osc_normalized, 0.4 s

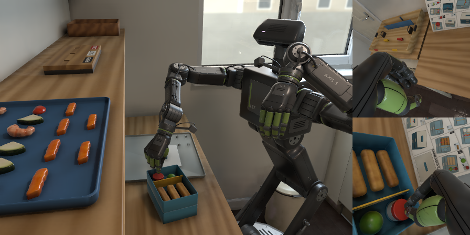R 579 11 110, 4 -8 -100, 82 58 -1, 0, tips 13 42 124, 17 49 125, 7 45 62, -10 43 56, -22 41 51. L 371 335 373, -1 0 -100, -90 -43 1, 18, tips 15 -30 125, 21 -63 125, 5 -63 125, -12 -63 122, -27 -66 109. Base. Camera 939 895 740, -40 -82 -40, -90 44 0

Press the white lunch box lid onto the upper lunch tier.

[-0.009, -0.013, 0.078, 0.000, 0.000, 0.000, 1.00, -0.005, -0.016, 0.006, -0.008, 0.017, 0.013, 0.000, 0.000, 0.000, 0.001, -0.002, 0.008, 0.000, 0.000, 0.000, 0.003, 0.001, -0.001, 0.000, 0.000, 0.000, 0.62, 0.000, 0.000, 0.000, 0.000, 0.000, 0.000, 0.000, 0.000, 0.000, 0.000, 0.000, 0.000, 0.000, 0.000, 0.000, 0.000, 0.000, 0.000]
